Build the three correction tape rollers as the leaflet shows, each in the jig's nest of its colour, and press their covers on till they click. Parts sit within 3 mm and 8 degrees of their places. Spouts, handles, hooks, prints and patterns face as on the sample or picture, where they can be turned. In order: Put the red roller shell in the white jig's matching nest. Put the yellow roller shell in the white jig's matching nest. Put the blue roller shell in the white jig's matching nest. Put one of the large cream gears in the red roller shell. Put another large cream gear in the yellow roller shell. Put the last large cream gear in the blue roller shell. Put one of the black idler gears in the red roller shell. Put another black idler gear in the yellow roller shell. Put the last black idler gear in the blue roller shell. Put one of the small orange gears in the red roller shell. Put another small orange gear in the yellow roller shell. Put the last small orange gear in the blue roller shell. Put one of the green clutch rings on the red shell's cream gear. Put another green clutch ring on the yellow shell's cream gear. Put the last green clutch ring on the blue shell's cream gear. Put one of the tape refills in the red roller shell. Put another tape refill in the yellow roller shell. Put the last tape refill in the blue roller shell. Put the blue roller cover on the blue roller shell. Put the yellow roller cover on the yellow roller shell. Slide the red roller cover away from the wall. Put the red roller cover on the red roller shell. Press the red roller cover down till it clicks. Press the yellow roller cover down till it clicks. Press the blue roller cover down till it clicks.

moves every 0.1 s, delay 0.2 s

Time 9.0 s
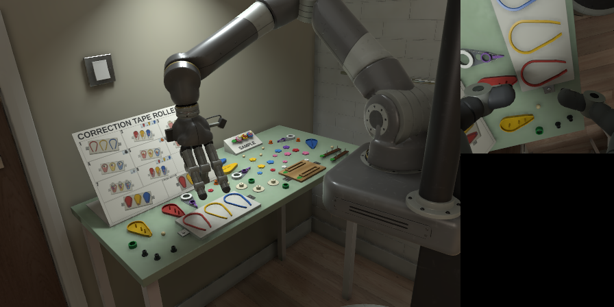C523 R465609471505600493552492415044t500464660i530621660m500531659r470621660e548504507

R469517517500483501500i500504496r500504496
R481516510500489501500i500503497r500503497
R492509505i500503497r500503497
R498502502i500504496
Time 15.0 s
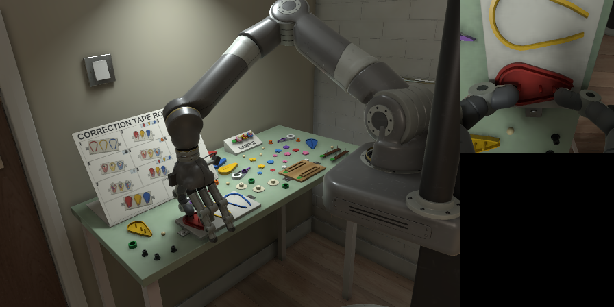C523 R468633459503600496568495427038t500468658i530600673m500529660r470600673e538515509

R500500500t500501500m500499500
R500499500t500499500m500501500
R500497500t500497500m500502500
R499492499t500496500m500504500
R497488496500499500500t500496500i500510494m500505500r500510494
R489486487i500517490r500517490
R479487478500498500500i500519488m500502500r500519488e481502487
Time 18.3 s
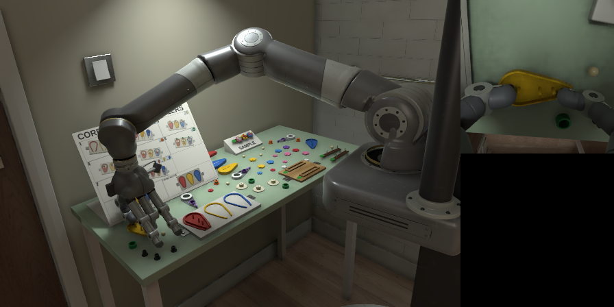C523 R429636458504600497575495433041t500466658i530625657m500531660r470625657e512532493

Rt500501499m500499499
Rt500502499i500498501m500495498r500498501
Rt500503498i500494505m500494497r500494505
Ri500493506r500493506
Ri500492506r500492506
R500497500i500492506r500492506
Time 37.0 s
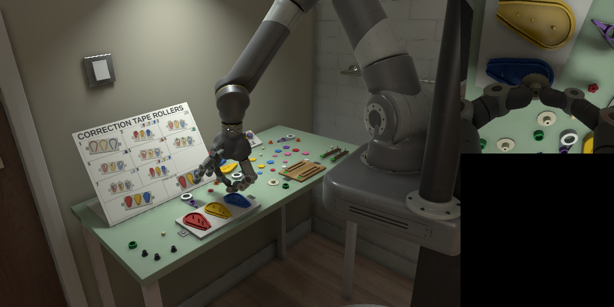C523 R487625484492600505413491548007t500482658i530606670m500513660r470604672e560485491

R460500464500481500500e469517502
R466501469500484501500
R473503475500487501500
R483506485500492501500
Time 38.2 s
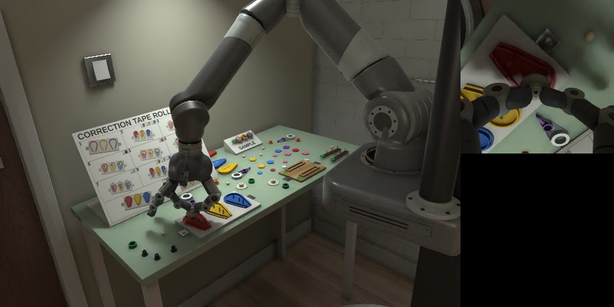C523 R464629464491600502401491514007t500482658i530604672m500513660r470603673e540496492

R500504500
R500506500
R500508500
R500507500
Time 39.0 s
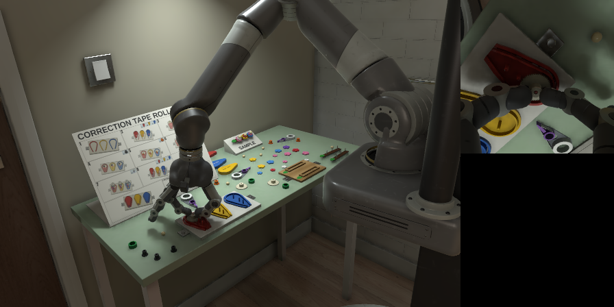C523 R464633464491600502401491514007t500482658i530604672m500513660r470603673e538498493

Rt500502499i500499501m500496498
R500499500t500501500i500499500m500499500
R500498500t500499500i500500499m500501500
R500497500t500497500i500501500m500502500
R500493500t500496500m500504500
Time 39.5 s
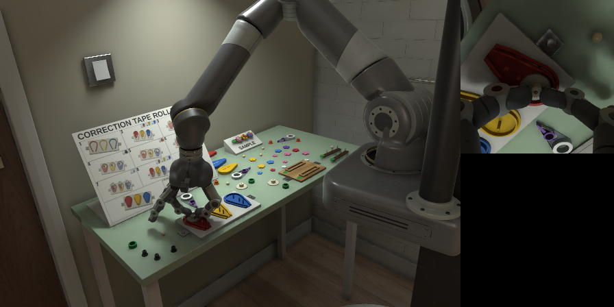C523 R464633464491600502401491514007t500482658i530603672m500513660r470603673e538498492

R501487501500502500500t500498500i500509495m500505500r500509495
R503482504500508500500i500513491r500515490e512490499
R506479508500515500500i500514490r500516489
R513481518499522500500i500512491r500513490
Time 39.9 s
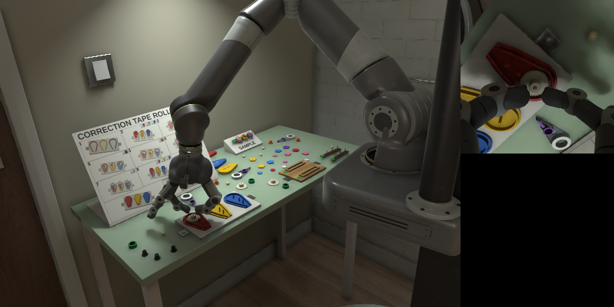C523 R464629464491600502402491517014t500479658i530608670m500517660r470607670e541495492

R520486529499528499500i500508493r500509493
R525493537500531499500i500505496
R528498540500533500500i500503497
R529500540500533500500r500501499e521490500
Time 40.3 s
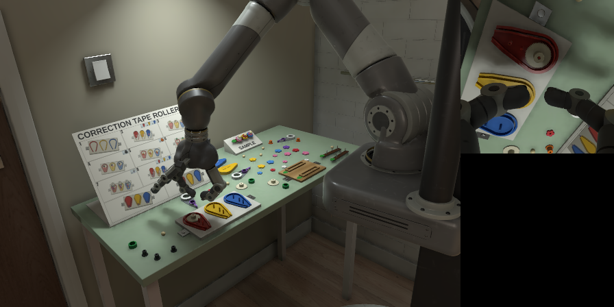C523 R471621474492600504414491551016t500479658i530622659m500518660r470623658e551487489

R529500541500533499500
R528500541500533499500i500504496
R527501540500533500500i500505496
R527502540501533500500r500502498
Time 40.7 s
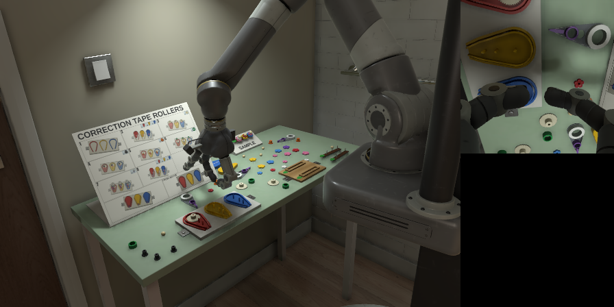C523 R484621492496600507450492586016t500479658i530620661m500518660r470623658e559483489

R526505539501532499500e509499503
R520513529500528500500i500501499
R513522518500523500500
R506523509501515500500
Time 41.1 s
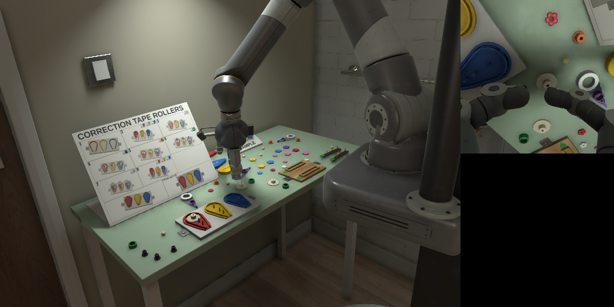C523 R496623508500600509498491600016t500479658i530625657m500518660r470623659e563483490

R502519503501508499500
R501510501500504500500
R500503500500501500500
hold
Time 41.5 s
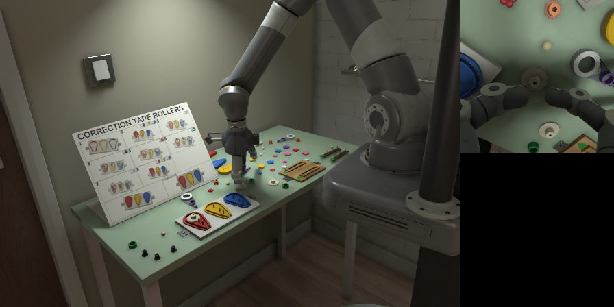C523 R499632512502600508518492598016t500479658i530625657m500518660r470623659e559486493

hold
R499504500
R500508500
R500509499
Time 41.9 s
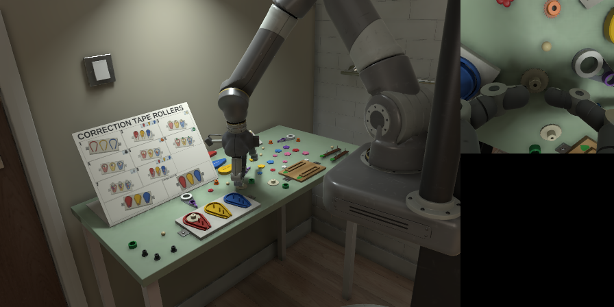C523 R499632512502600508519491598016t500479658i530625657m500518660r470623659e558487493

R500507499
R500505500
R500503501
hold
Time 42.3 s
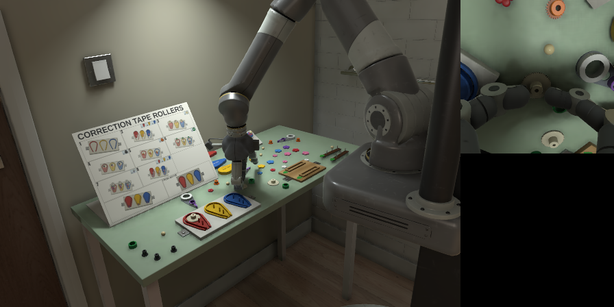C523 R499636512502600508518491598016t500479658i530625657m500518660r470623659e556488494

R500500500
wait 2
Rt500505500m500494500r500502498
hold
Rt500505500
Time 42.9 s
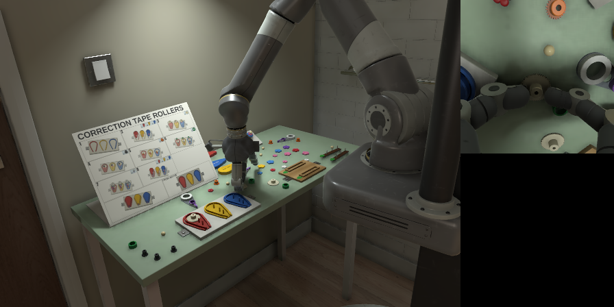C523 R499636512502600508518491598014t500480658i530625657m500517661r470623659e556489495

Rt500504500m500494500
Rt500500499i500499501m500497498
Rt500501498i500495504m500495497r500499501
Ri500493506m500495496r500496504
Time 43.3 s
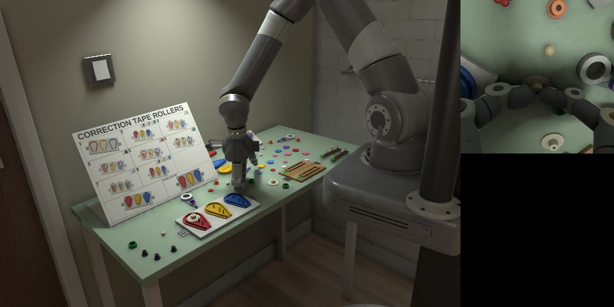C523 R499636512502600508518491598007t500483659i530625657m500513661r470622660e556488494

Rt500503498i500493506m500495497r500494505
R500498500i500492506m500495498r500494505
R500493499i500492506r500494504
R498485497i500493505r500496503
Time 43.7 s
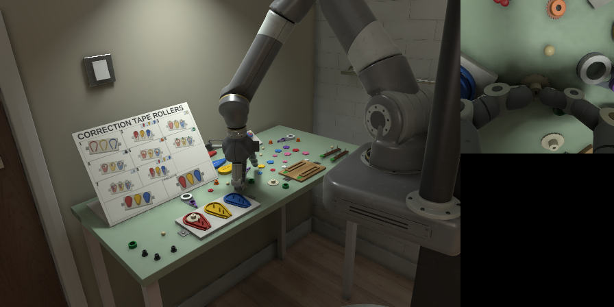C523 R499636512502600508518491598006t500482658i530617663m500512660r470617664e556488494

R496477494i500493505e510489491
R492477484500498500500r500496503e507489488
R485484471500495500500i500496502r500497502e497492486
R478491461500492500500e489496487
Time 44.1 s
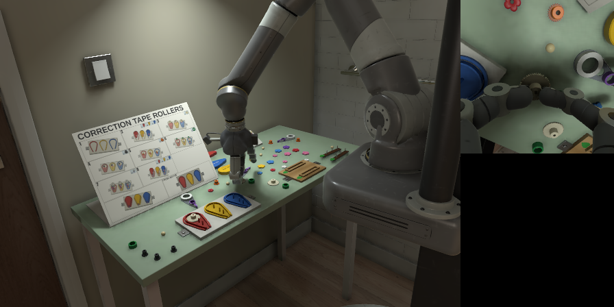C523 R497629510501600509518491598006t500482658i530609669m500512660r470613667e559485492

R476497457500489500500e484500490
R477499458500488500500i500496502r500499500e483502491
R478500459500490500500e482504491
R481501464499494500500r500498501
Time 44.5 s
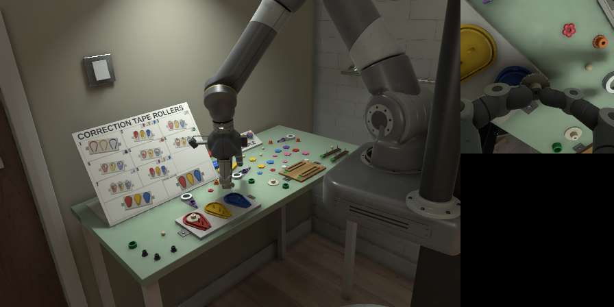C523 R486625491500600509502491600006t500482658i530606671m500512660r470609669e553483485

R484503471r500496502
R488505480r500495503
R493507488
R497507494
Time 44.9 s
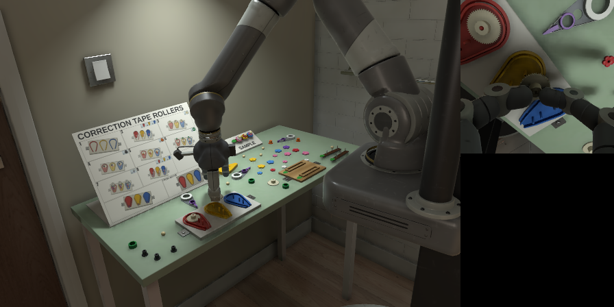C523 R479627478500600509497491600006t500482658i530603672m500512660r470606671e546485482

hold
hold
hold
hold
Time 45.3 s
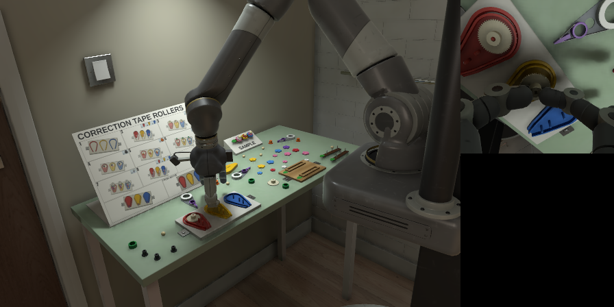C523 R478628476500600508497492600006t500482658i530603672m500512660r470603672e544486482

R501501500
R501502501
R500503501
R500504500
R500506500
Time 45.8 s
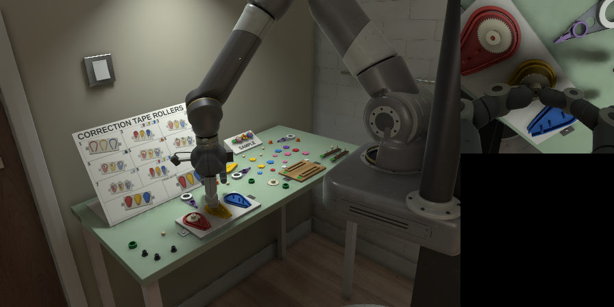C523 R478629476499600508497492600006t500482658i530603672m500512660r470603672e544487482

R500508500
R500507500
R500505500
R500503500
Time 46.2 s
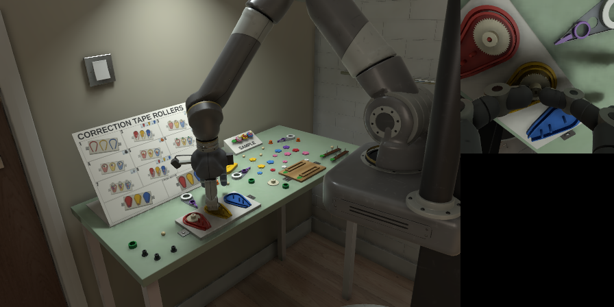C523 R478632476500600508497492600006t500482658i530603672m500512660r470603672e542488483

hold
hold
hold
Rt500502499m500498499
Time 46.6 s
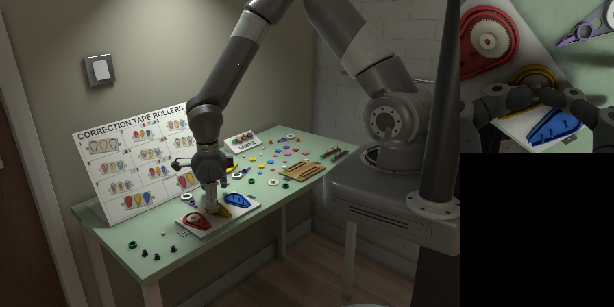C523 R478633476499600508497492600006t500482658i530603672m500512660r470603672e541489483

R500499500t500500501m500499500
R500498500t500498500m500502500
R501497500t500497500m500503500
R502493500t500495500i500503498m500507500r500503498
R506488501501501500500t500498500i500512493m500505500r500512493
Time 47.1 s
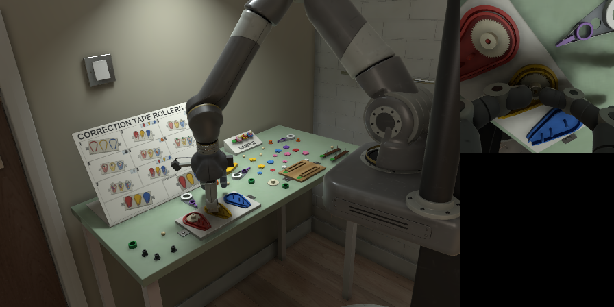C523 R478632476499600508497492600009t500481658i530603672m500513660r470603672e542488483

R519486502501506500500i500515490r500516489
R532487503501511500500i500515490r500514490
R543492507502515500500i500511491r500509493e526482488
R548497512502517499500i500507494r500509492
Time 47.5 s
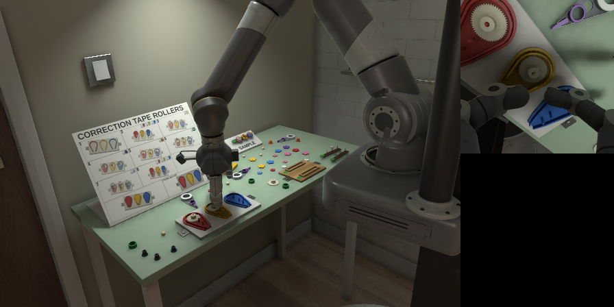C523 R486627477500600510506490599016t500479658i530617664m500518660r470616664e549482479

R548500519501518499500i500503497r500505496
R545500526501518499500i500505496r500504496
R540500531502516499500
R535500534502512499500
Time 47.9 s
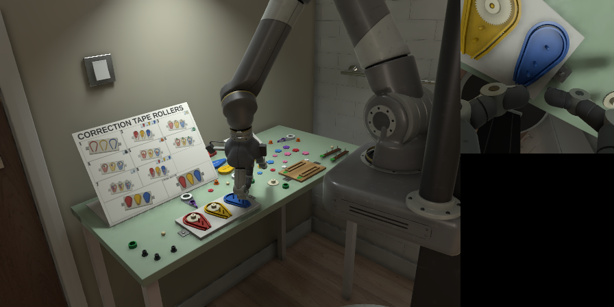C523 R507626485503599512532488594016t500479658i530621661m500518660r470623659e560475474

R530500539501507499500r500501499
R524501545e516502515
R518503546
R512507542
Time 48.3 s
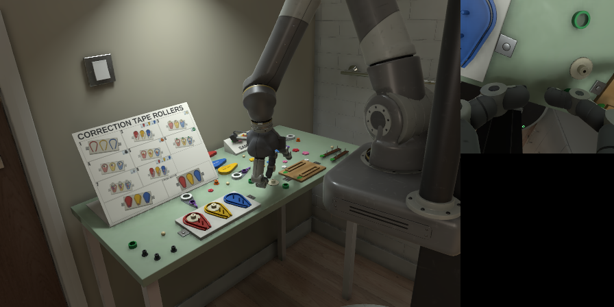C523 R521626502505599513543486589016t500479658i530625657m500518660r470625657e567474476

R507513529
R503516516
R500510506
R500503501
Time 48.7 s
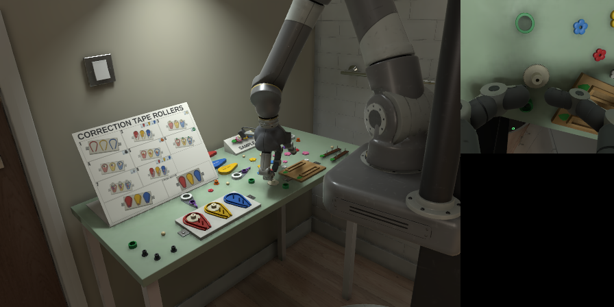C523 R525631514506599512543487589016t500479658i530625657m500518660r470625657e569477483

hold
hold
R499503499
R499507499
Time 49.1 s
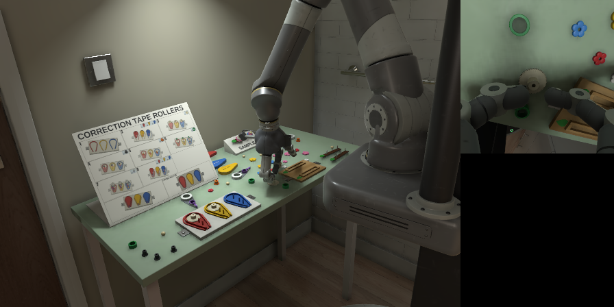C523 R525632515506599513543486589016t500479658i530625657m500518660r470625657e567479485

R500508500
R500507500
R500505500
R500504500
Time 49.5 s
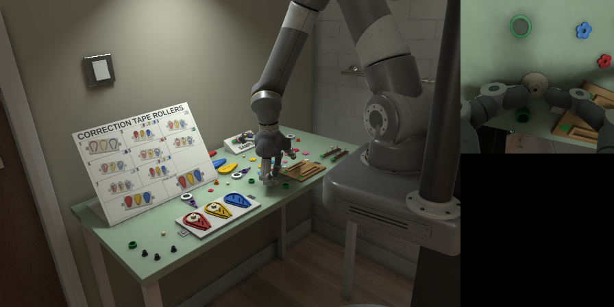C523 R525635515506599513543486589016t500479658i530625657m500518660r470625657e565481487

hold
hold
hold
Rt500505500m500494500
hold
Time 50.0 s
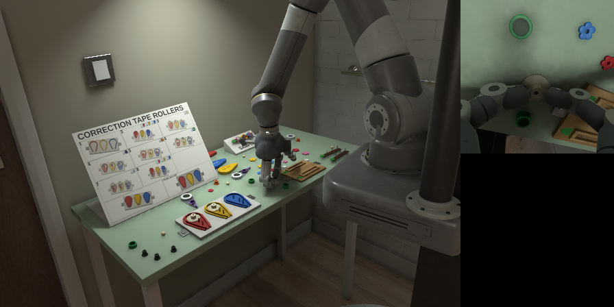C523 R525636515506599513543486589016t500479658i530625657m500518660r470625657e564481487

Rt500505500
Rt500504500m500494500
Rt500500499i500499501m500497498r500499501
Rt500501498i500496504m500495497r500494505
